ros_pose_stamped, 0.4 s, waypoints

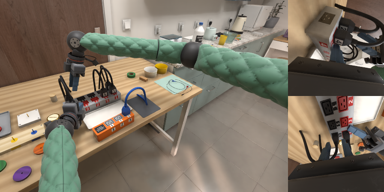R 866 -651 133, 24 23 -94, -68 73 1, 36. L 826 -600 61, 11 -97 -23, 3 -23 97, 0. Camera 510 -87 511, 2 -81 -59, -100 -6 4
right_pose: {position: {x: 0.8664, y: -0.6507, z: 0.1325}, orientation: {x: -0.360, y: 0.918, z: 0.063, w: 0.153}}
right_gripper: {position: 0.0359}
left_pose: {position: {x: 0.8258, y: -0.6004, z: 0.0615}, orientation: {x: 0.782, y: 0.045, z: 0.036, w: 0.620}}
left_gripper: {position: 0.0000}

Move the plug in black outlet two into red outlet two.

right_pose: {position: {x: 0.8811, y: -0.6412, z: 0.0908}, orientation: {x: -0.359, y: 0.919, z: 0.060, w: 0.155}}
left_pose: {position: {x: 0.8255, y: -0.6040, z: 0.0405}, orientation: {x: 0.797, y: 0.045, z: 0.033, w: 0.601}}
